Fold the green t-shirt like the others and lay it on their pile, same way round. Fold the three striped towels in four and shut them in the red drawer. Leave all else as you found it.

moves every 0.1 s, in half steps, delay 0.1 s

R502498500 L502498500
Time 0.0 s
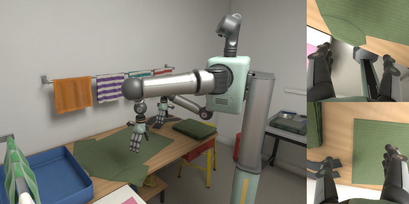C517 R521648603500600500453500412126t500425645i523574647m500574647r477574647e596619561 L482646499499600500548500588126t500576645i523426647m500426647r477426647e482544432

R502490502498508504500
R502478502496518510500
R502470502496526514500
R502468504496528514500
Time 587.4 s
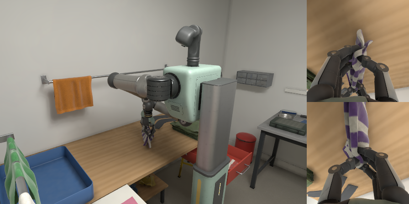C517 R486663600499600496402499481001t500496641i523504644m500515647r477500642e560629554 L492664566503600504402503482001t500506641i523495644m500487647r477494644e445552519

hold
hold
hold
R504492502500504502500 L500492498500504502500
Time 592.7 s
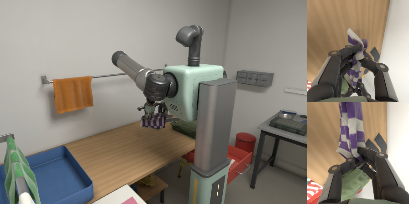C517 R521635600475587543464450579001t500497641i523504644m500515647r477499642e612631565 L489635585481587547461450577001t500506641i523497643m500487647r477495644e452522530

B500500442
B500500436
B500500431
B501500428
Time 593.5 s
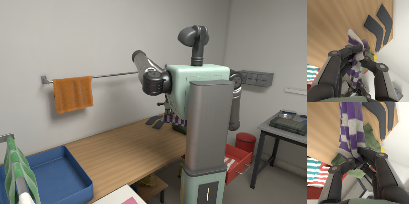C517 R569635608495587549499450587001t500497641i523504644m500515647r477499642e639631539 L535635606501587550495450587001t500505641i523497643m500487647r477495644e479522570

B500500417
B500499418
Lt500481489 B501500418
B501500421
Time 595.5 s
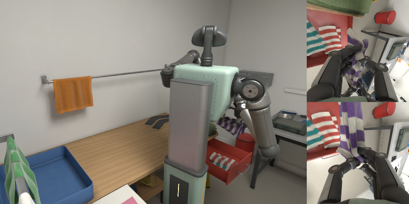C517 R660635559535587536566450556000t500497641i523504644m500515647r477499642e652631461 L637635584539587531564450559001t500505641i523498643m500486647r477495645e573522604

R498498500 L498498500
hold
Rt500519488
hold
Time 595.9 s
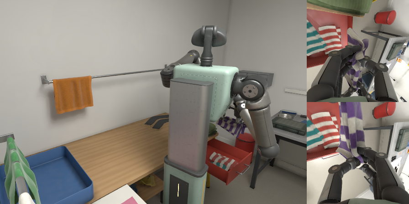C517 R660634559535587536566450556000t500497641i523504644m500515647r477499642e652631462 L637635584539587531564450559001t500505641i523498643m500486647r477495645e573522604

hold
Rm500479492
R498500498 L498498500500500500500
R500508498 L500506502
R502518500498500502500 L502518504498500502500
R504528502496500504500r500496498 L504528506496500504500
R506534502496500504500 L504532508496500504500
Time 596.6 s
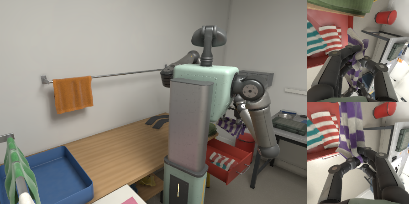C517 R660636559534587535566451557000t500497641i523504644m500515647r477499642e651631461 L637637584538587530564451559001t500505641i523498643m500486647r477495645e574524605

R506538504494500504500 L504536508496500504500
R506542504494500506500 L506540508494500504500
R508546504494500506500 L506544508494500506500
R508548504494500506500 L506548510494502506500
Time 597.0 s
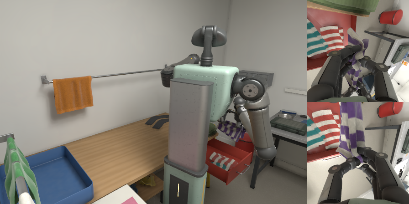C517 R662645560530590532568456559000t500497641i523504644m500515647r477499642e646633461 L639645586535590527566456561001t500505641i523498643m500486647r477495645e575530606

R510550504494500506500 L510550510494502506500e506548506
R510554506492500506500 L508552510494500506500e500558510
R508556506492500506500i500491496 L508554510494500508500e502558506
R508556506494500506500 L508556512494500508500e504556502
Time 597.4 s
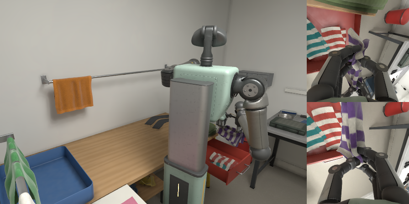C517 R664656562526593528570462561000t500497641i523504644m500515647r477499642e640634462 L641656587531593522569462562001t500505641i523498643m500486647r477495645e576540608

R510556506494500506500e482500504 L508554512494500506500e496562504
R510556504492500506500e472508520 L508554510494500506500t500481489e498560502
R508556504492500508500e468512524 L506556510494500506500e506550494
R508552506494500508500e474506522 L506550510494500506500r500510495e512538490
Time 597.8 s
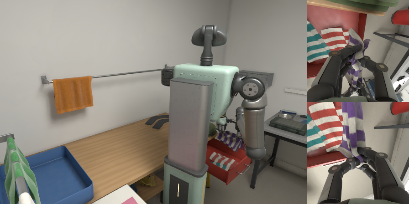C517 R666668563521595523572469562000t500497641i523504644m500515647r477499642e635636465 L643669589525595518571470564001t500505641i523498643m500486647r477495645e576553608

R508550506494500506500e482500522 L506548510494500506500
R506546504494500504500e486500522 L506546510496500504500m500520492e508542490
R508542504496500504500 L506542510496500504500e500548492
R506538504496500504500 L504538508496500504500e502546490
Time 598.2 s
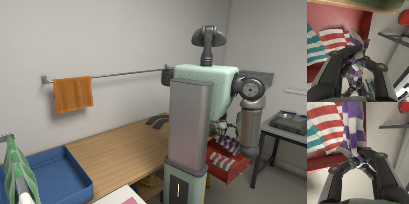C517 R668679565516597518573476564000t500497641i523504644m500515647r477499642e630636469 L645680591520597513572476565001t500505641i523498643m500486648r477495645e579561605

R504534504496500504500 L504534508496500504500e504538488
R506530502496500504500 L504528506498500504500e504534488
R504518500 L500518504
R500506498 L498506504500500500500
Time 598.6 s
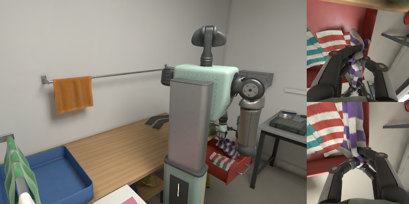C517 R669687566513598516574480564000t500497641i523504644m500515647r477499642e628636473 L646687592517598510573481565001t500504641i523498643m500486648r477495645e579569603

hold
hold
R500500496
hold
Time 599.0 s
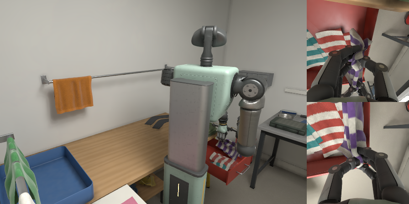C517 R669688567512598516574480564000t500497641i523504644m500515647r477499642e628636473 L647688592517598510573481565001t500504641i523498643m500486648r477495645e579570603

hold
hold
hold
hold
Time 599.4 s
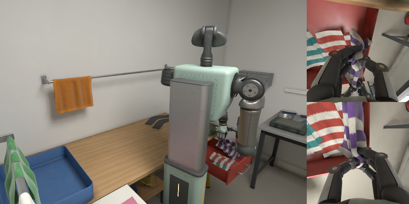C517 R669688567512598516574480564000t500497641i523504644m500515647r477499642e628636473 L647688592517598510573481565001t500504641i523498643m500486648r477495645e579570603

hold
hold
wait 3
R496504494 L494504500
R494506490502500498500 L492508496502500498500
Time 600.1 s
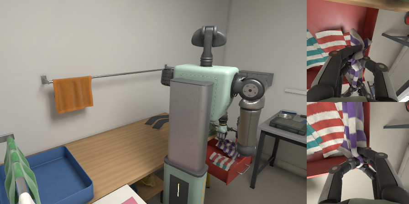C517 R669688566512598516574480564000t500497641i523504644m500515647r477499642e628636473 L647688592517598510573481565001t500504641i523498643m500486648r477495645e579570603

R492508488502500496500 L490510494504500496500
R488510486502500496500 L488512494
R488512486504500496500 L488514494504498496500
R488512486504500496500 L488514492504498496500
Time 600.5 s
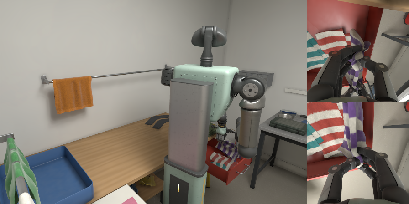C517 R667690565515597517574478564000t500497641i523504644m500515647r477499642e629637470 L645691591519598511573478565001t500504641i523498643m500486648r477495645e578572603

R488514486504500494500 L486516490506500496500
R488514484506500494500 L484516490506500494500
R488514484506500494500 L484516490506500494500
R484516484506500492500e508496474 L484516490506500494500e484522502
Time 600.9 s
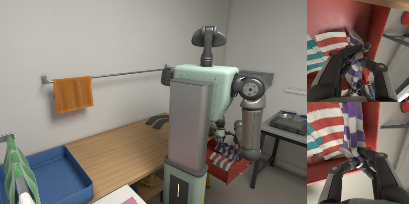C517 R665693562518596521573472563000t500497641i523504644m500515647r477499642e630637463 L642695588522596515572474564001t500504641i523498643m500486648r477495645e576575604

R486516484506502492500e512496474 L484516490508498494500e478528502
R486518482506502494500e516496472 L482516490508498492500e480528502
R486520482506500494500e518494474 L484518488508500492500t500481488e484522500
R486520484506500492500e516494476 L484518490508500492500
